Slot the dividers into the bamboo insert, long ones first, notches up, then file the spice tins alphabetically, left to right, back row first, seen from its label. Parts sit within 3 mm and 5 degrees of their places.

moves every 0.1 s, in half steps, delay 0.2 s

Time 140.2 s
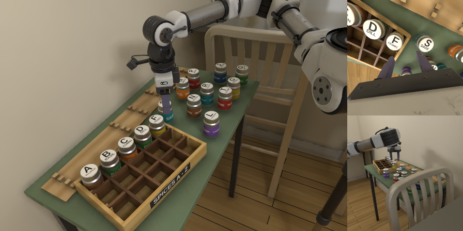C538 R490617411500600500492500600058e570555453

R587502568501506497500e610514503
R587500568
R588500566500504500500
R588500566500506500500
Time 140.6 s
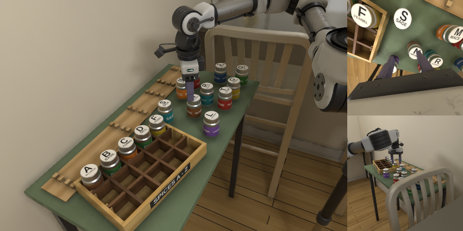C538 R508617425500600501496499600058e594556455

R586500567502506499500
R588500566501506497500
R588502566499506498500
R581504563
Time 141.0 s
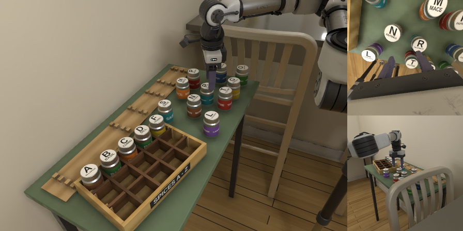C538 R526617439500600501499499600058e616559451

R572506556502504499500
R558512544
R543516532
R526518519
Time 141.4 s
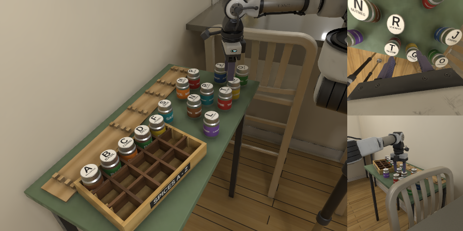C538 R543618452500600501503499600058e633562444

R512516512
R502510503
R500504500
hold
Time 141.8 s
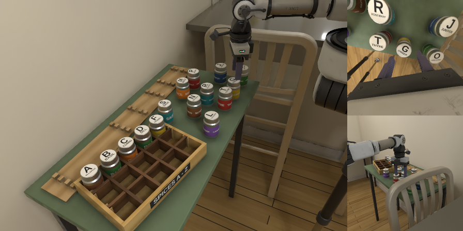C538 R549621457500600501503499600058e639564441

hold
hold
R494512499
R489524497
R488534496
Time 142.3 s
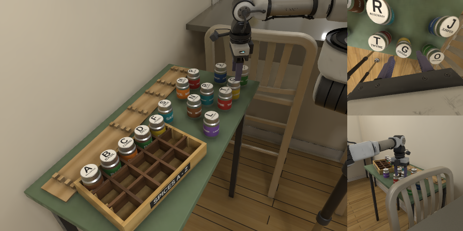C538 R549622457501600501503499600058e639564441

R493536497499500498476
R499530498
R500520500
R500510500
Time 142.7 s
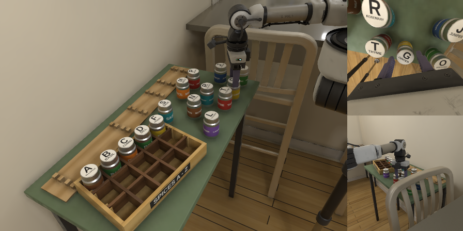C538 R547629457501600501503499600058e637567443

hold
hold
hold
hold
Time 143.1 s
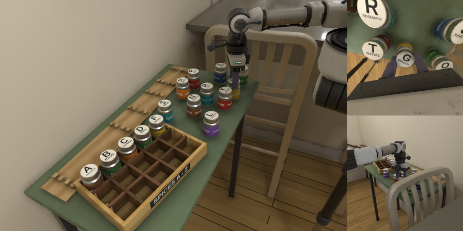C538 R547630457501600501503499600043e637568443

hold
R500488500
R500470500
R500440500
R499416498
R491404489
R480406475
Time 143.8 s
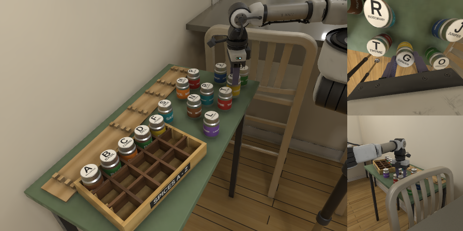C538 R547624456501600501503499600043e637565442

R459426453500498500500
R442452432498496501500
R430478421
R427492416500496500500
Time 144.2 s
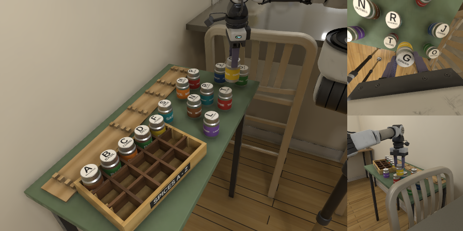C538 R543606451501600501503499600043e633555442

R427498416
R427500416498496501500
R427500416
R427500416499496503500e397502524
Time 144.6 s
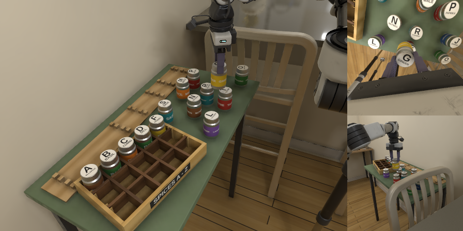C538 R528603434501600501500499600043e617549448

R427500416e391518525
R425500417498496501500e386508514
R425500417e387488497
R427498416500496500500e384502494
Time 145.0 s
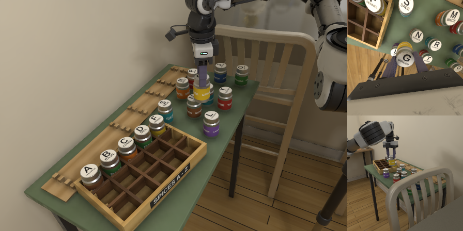C538 R513603416501600500498500600043e596548452

R428498418e380520492
R428500418498496501500e385512482
R427500416e394496469
R429498415501496502500
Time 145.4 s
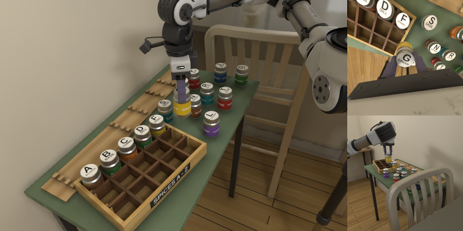C538 R498603399501600500495500600043e571549451

R429500415501496502500
R427500416498496501500
R427500416
R427498416500498500500
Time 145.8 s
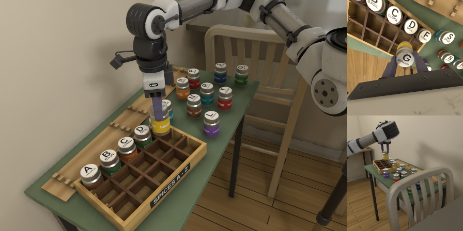C538 R483603381501600501493499600043e549547443

R427498416501496502500
R428500418
R434502423498498501500
R441504431498498501500
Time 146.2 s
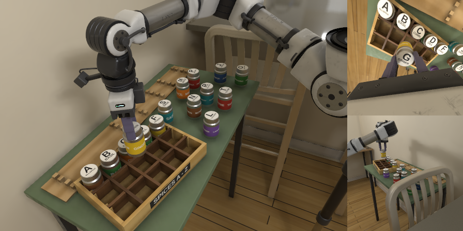C538 R467603364501600500491500600043e530546429

R451508443
R462512458
R475514475
R488514488
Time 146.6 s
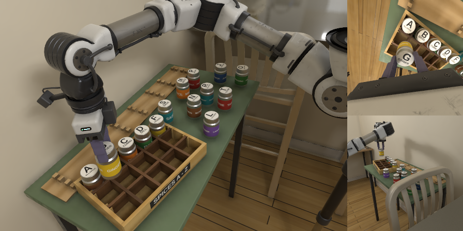C538 R455604349501600500489500599043e517548415

R496510498
hold
hold
hold
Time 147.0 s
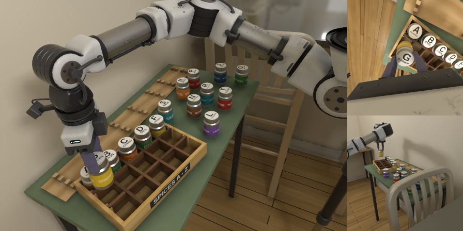C538 R452606345500600500489500599043e514550412

hold
R501512502
R501526502
R501540502
R501546502502500499500
R501548502
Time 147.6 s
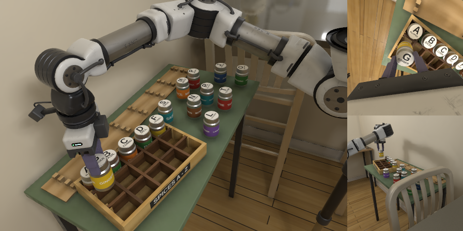C538 R452609346500600500489500599043e514551412

R500542500
R500538500
R500536500
R500534500
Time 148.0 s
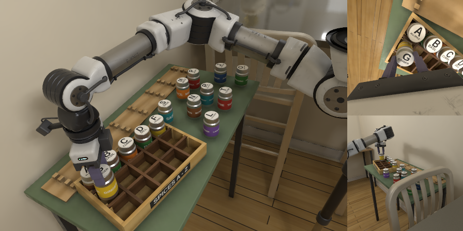C538 R452618346501600501489499599043e513555413

R499532498
R500526500
R500516500501498502515
R500506500
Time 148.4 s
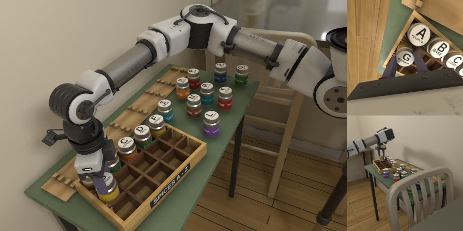C538 R452626346501600501489500599043e512559413

R500506500500500500500
hold
hold
hold
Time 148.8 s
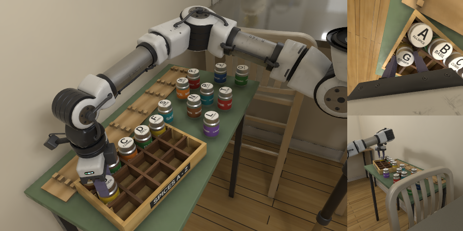C538 R452628346500600501489499599045e512560413

hold
hold
R498484501
R502468503
R511452517
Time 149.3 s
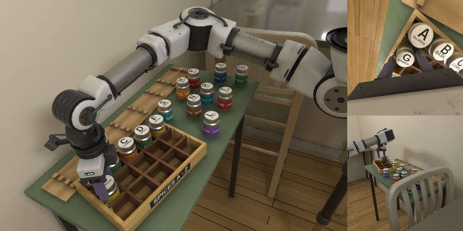C538 R452628346501600501489499599058e512560413

R522448536
R540460565
R553478585500498500500e563486576
R560492597500496500500e572498582
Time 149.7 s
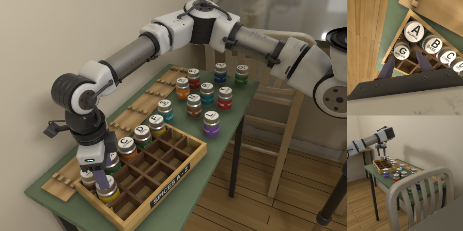C538 R454620349500600501489499599058e515555416

R561498599500496500500
R561500599500496500500
R560502597
R560500597501496497500
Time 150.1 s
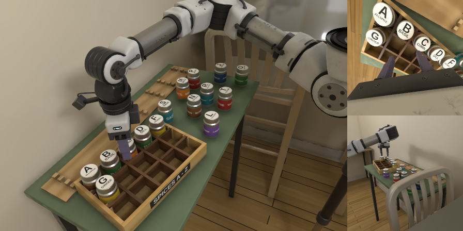C538 R466617368500600501487499599058e530553432

R561500599501496497500
R563500598502496499500
R563500598500496500500
R560502597500496500500
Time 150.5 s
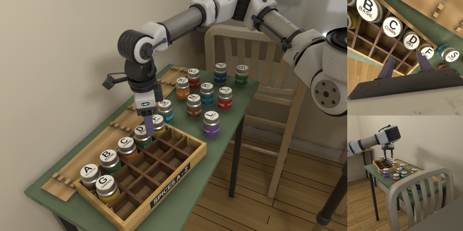C538 R478617389500600501484499599058e549553445

R561502599
R561500599502496499500
R561500599501496497500
R562500596501496497500
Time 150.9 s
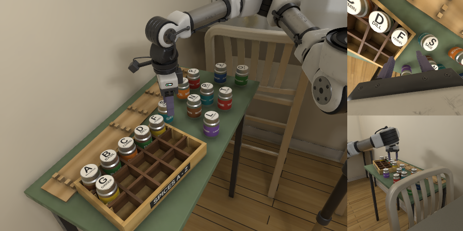C538 R491617409500600501482499598058e571555453

R562500596
R562500596500496500500
R561500599500496500500
R561500599502496499500
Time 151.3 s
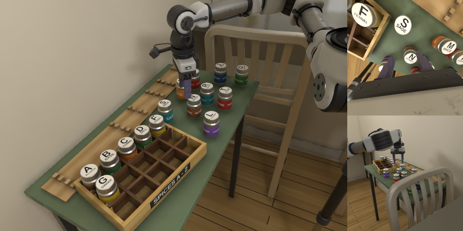C538 R504617429500600501479499598058e591557455

R560500597502496499500
R562500596
R563500598500496500500
R563500598
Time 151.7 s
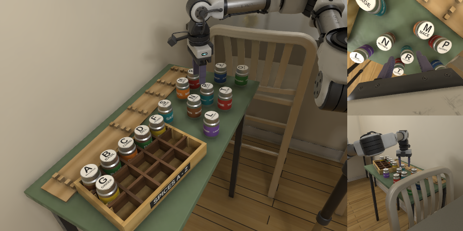C538 R516617450500600501476499597058e607559454

R560502597502496499500
R556504590e532518492
R553506582
R544512567
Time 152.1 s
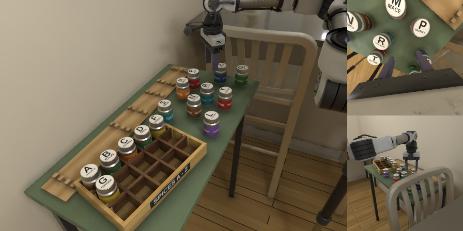C538 R529617471500600501473499596058e618562451

R532516551
R519518531500500500500
R509516515
R502510503
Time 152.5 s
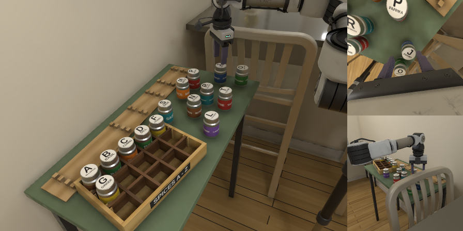C538 R538619485500600501473499596058e622565450

R500504500
hold
hold
hold
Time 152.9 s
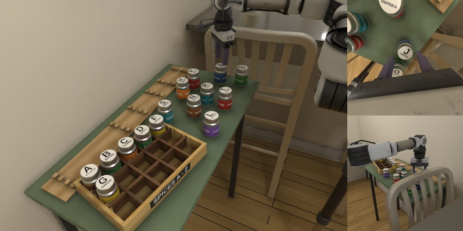C538 R540621487500600501473499596058e623566450

R498512501
R498524501
R500536500
R500538500499500498476
R500530500
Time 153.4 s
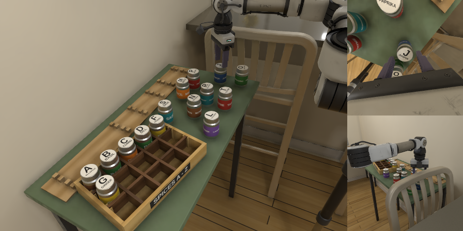C538 R539625487500600501473499596058e623568450

R497518499
R500508500
hold
hold
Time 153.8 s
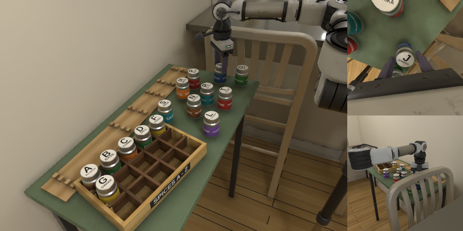C538 R539630487501600501473499596050e622570451

hold
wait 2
R500486500
R500468500
R500438500
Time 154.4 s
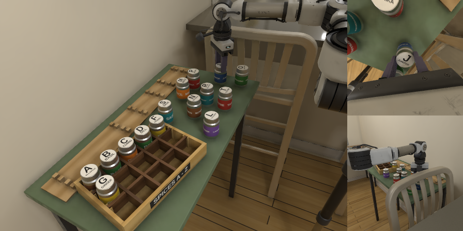C538 R539630487501600501473500596043e622570451

R498414497
R492402484
R482404467
R464428442500502500500
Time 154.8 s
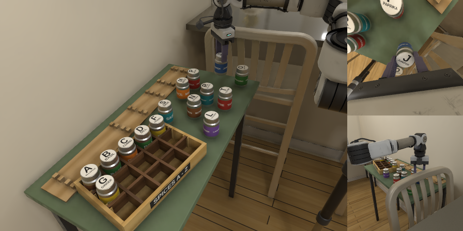C538 R539616487501600501473499596043e622565450

R452454422500504500500
R443480408500504500500
R441492405500504500500
R440500403498504501500
